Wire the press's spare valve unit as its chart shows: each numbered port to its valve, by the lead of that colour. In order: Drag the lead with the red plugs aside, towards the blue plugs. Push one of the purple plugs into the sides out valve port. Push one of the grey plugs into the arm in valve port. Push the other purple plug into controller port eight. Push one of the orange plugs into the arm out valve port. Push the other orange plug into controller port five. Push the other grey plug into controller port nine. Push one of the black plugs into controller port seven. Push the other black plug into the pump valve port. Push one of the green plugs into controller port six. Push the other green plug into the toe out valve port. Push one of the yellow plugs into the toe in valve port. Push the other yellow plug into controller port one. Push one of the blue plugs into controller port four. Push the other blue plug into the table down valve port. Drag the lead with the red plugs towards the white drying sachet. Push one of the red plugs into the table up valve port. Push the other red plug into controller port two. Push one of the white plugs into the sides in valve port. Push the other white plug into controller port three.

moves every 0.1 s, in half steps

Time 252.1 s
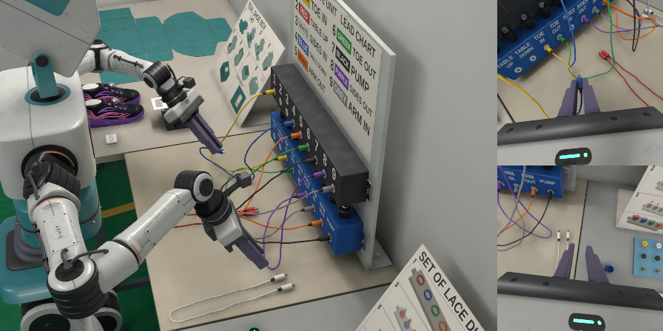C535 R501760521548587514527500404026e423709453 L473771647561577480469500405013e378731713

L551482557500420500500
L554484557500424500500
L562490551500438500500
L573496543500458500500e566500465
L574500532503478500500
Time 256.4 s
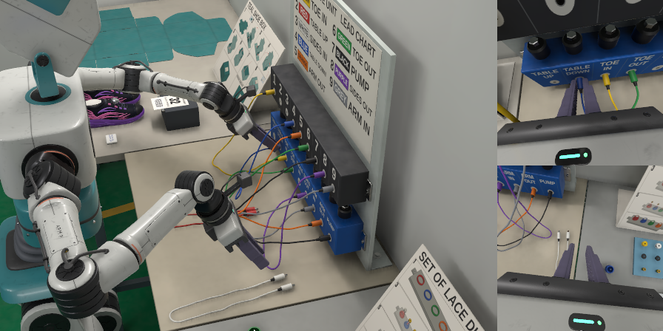C535 R501760521548587514527500404026e423709452 L512784667564575517526499403024e406740695

hold
L498500501
hold
hold
hold
L478482494
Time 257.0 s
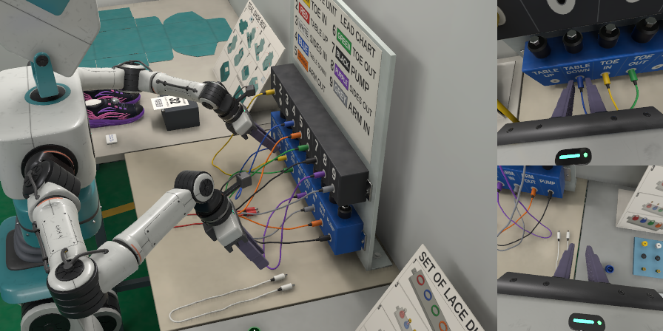C535 R501760521548587514527500404026e423709452 L511784666564575517526499403026e406740695

L452464486
L423464481
L402472474e460492533
L391476472501500502500e459492531
L387478468501506504500e459490529
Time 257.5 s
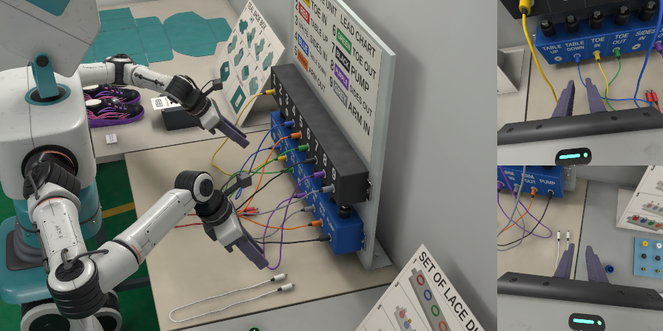C535 R501760521548587514527500404026e423709452 L487775659564575516525500403026e396738703

L399478453498528514500e465476527
L413478435497550525500e477468523
L417492415500562530500e497474510
L417512400503568533503e519486495
L413522395507570532500e538494481
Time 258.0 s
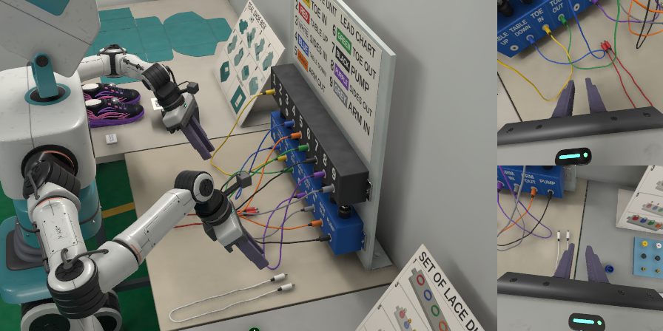C535 R501760521548587514527500404026e423709452 L463773638545588489474501403027e392733707

L411522397511570532500
L412522401515570529500
L412520404518568527500
L413520405521568524500
L417520410524568522500
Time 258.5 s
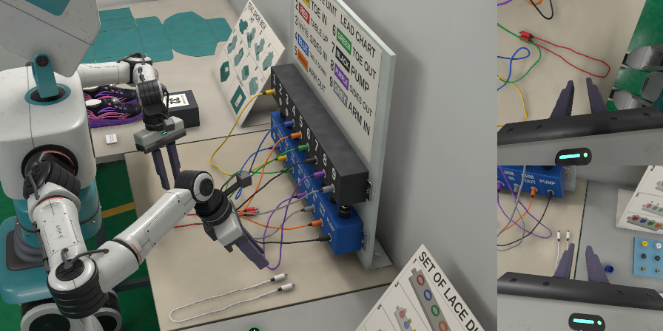C535 R501760521548587513527500404026e423709453 L442779613515598485424501435029e412733693

L421522417526564518500e588478398
L429530426524558512500e575466398
L455540451516538508500
L481546479505516504500
L494530495
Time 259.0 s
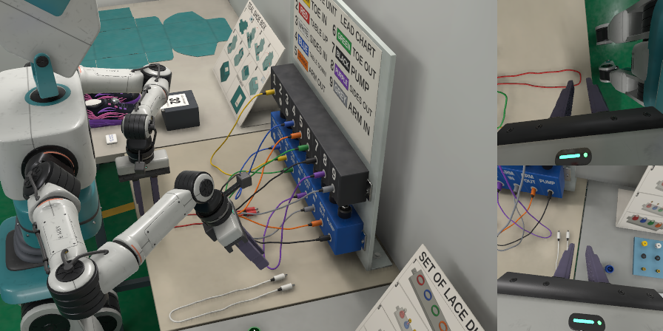C535 R501760521548587514527500404026e423709453 L427788597501600500404501473029e428731672

L499510498498500501500
hold
L500500500
L501504502
L500522503
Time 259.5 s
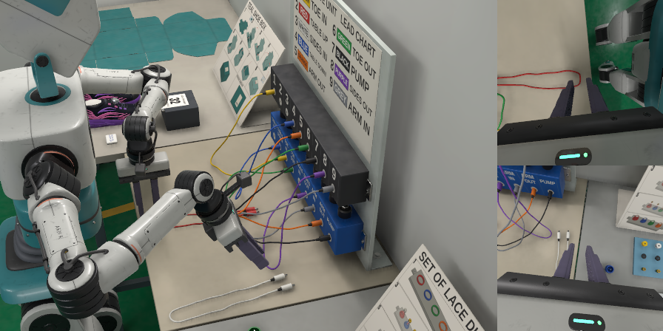C535 R501760521548587514527500404026e423709452 L427790597500600500404500473029e427732672

L500540503
L500546503
L500542503
L500526500
L500506500500502500471
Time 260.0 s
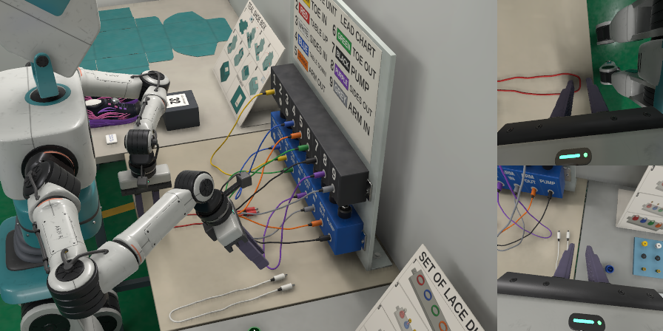C535 R501760521548587514527500404026e423709452 L427800598500600500404500473029e425737673

L500500500
hold
hold
hold
hold
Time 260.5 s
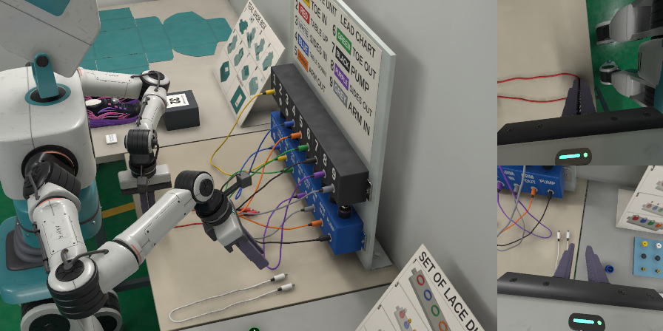C535 R501760521548587514527500404026e423709452 L427800598500600500404500473003e425737673

hold
hold
L484488502496502498500
L470478507490506497500
L467478523488510497500
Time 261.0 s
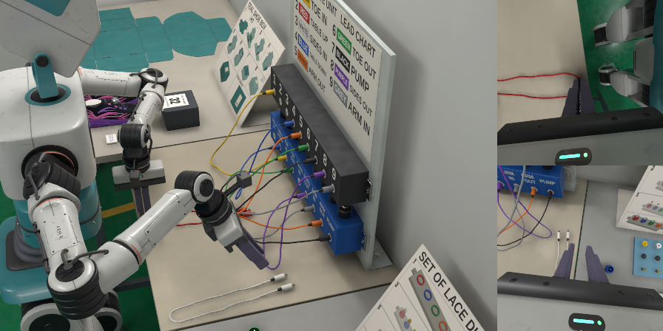C535 R501760521548587514527500404026e423709452 L422797599502600495403501476003e424736676

L469482536486514498500
L475490549486516498500
L480496560487516500500
L481498565487516500500
L482498566487516500500
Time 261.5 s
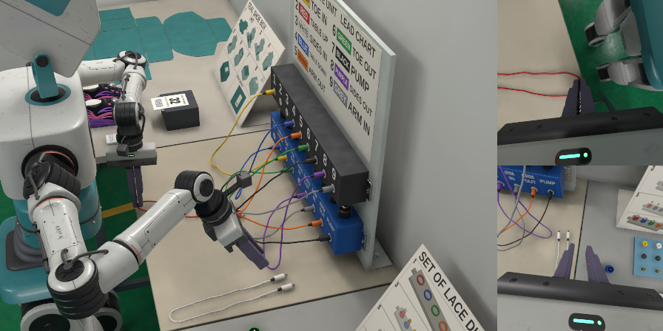C535 R501760521548587514527500404026e423709452 L416795614502598481400500491003e406734698

L484500565487516500500
L484500565488516501500
L484500568490516500500
L485500569490514500500
L487502572493512500500
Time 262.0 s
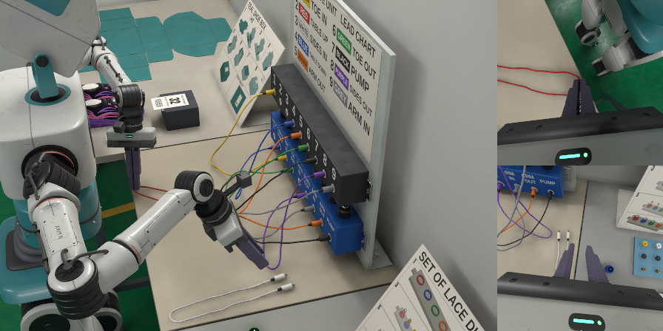C535 R501760521548587514527500404026e423709452 L411795633499596470400500506003e374726715

L488504574496512501500
L488506577497510500500
L491508580500510500500
L492508579500510500500
L492508579500508500500
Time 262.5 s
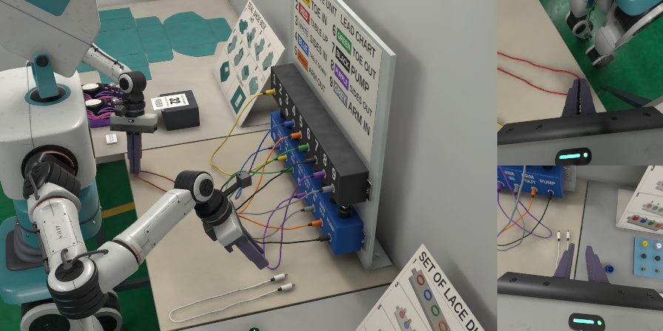C535 R501760521548587514527500404026e423709452 L408796654496595468401501515003e352718717

L492508579500508500500
L491508577503508500500
L492508569503508500500
L494506558
L495504534500502500500
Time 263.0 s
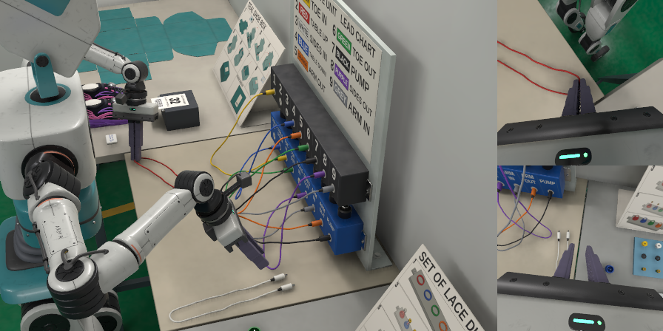C535 R501760521548587514527500404026e423709452 L406798673494595469402501521003e342713716

hold
hold
L502500499
hold
hold
L500500500500500500517
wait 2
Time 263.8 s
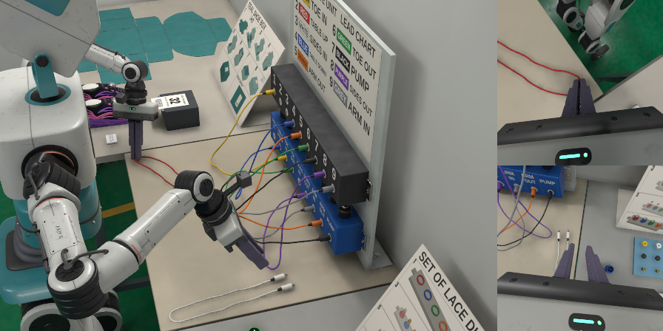C535 R501760521548587514527500404026e423709453 L406798673494595469402501521003e341713716

hold
hold
hold
hold
hold
